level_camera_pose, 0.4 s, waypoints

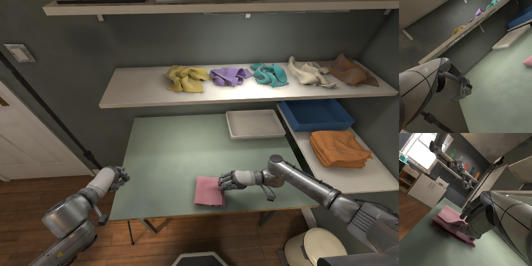R 112 773 325, -67 74 0, -74 -67 0, 13, tips 16 36 134, 26 66 136, 7 65 135, -11 64 132. L -297 641 303, 12 91 41, -25 42 -87, 0, tips 18 -46 133, 25 -55 136, 6 -53 134, -12 -55 131. Base. Camera 1623, 0 76 65, 100 0 0
R528693331433574500426433500013t500500500i500500500m500500500r500500500 L426660326512591541475542413000t500500500i500500500m500500500r500500500 B500500500

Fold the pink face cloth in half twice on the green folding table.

R539691331433574500426433500022t499496500i499504499m500505500r500506500 Lt501492496i498507498m500502499
